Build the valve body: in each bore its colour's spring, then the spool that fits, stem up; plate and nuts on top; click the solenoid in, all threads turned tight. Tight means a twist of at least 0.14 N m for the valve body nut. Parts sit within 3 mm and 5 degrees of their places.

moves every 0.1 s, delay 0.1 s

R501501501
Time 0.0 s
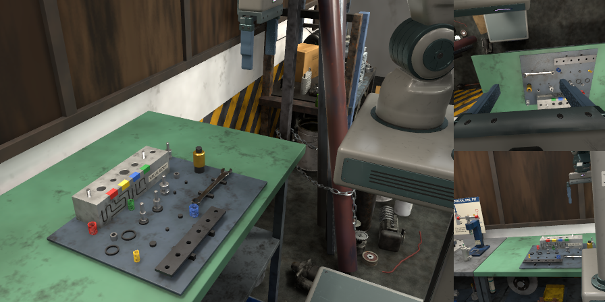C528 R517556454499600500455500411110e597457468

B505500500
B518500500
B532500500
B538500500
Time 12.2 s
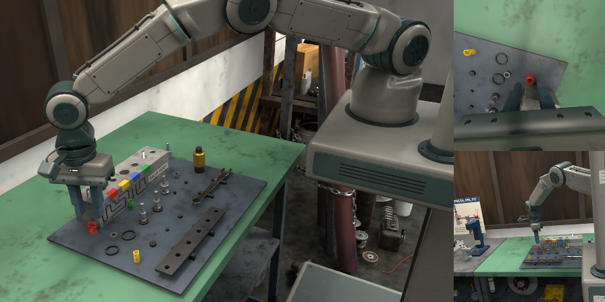C528 R432622414500600500401500512028e510523439

R501504502
R501508502
R501513502
R501517502
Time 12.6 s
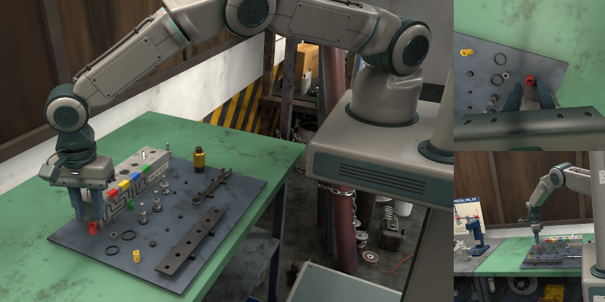C528 R432624414500600500401500511028e509524439

R502515501
R502510501
hold
hold
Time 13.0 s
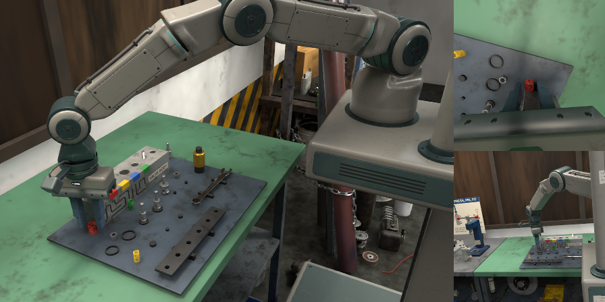C528 R432630414500600500401500511028e508528438

R501500502
hold
R502500502500500500471
hold
hold
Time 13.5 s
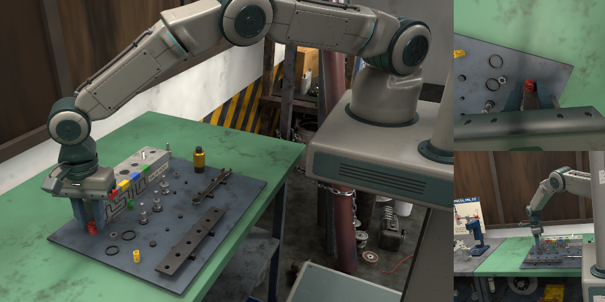C528 R432630414500600500401500511016e508528439

hold
R501499501
R501492501
R502483502
R502469503500498500500
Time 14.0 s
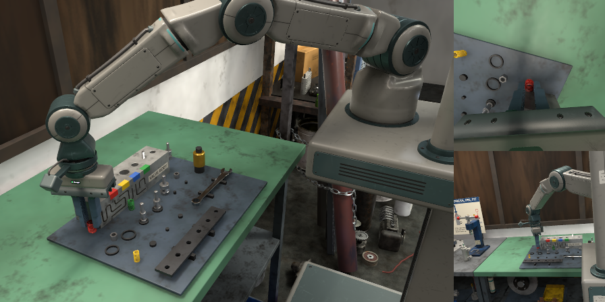C528 R432627414500600500401500511015e508528439

R502458504500495500500
R501451507500488500500
R502453512499481500500
R502463518499470499500
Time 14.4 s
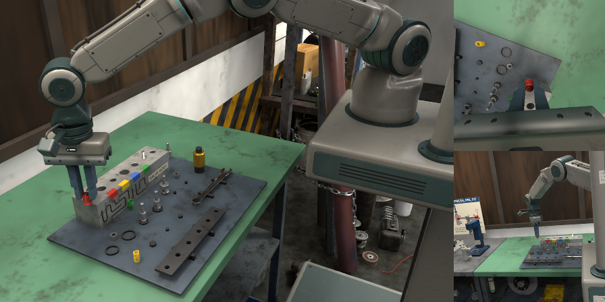C528 R432607416500600500400500495015e512514442

R503476522500460499500
R503494525500456500500
R503509524499455500500
R503521524499457500500
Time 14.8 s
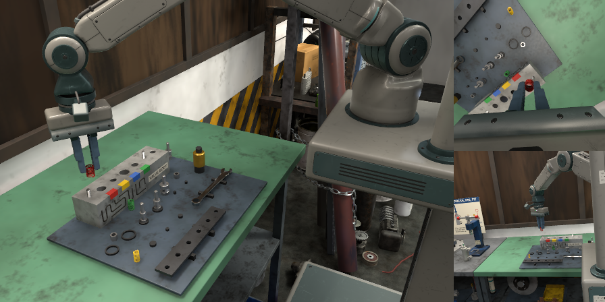C528 R433602424500600500417500445015e513508448

R502527521500461500500
R502525515500472500500
R502518509500484500500
R502510504500493500500
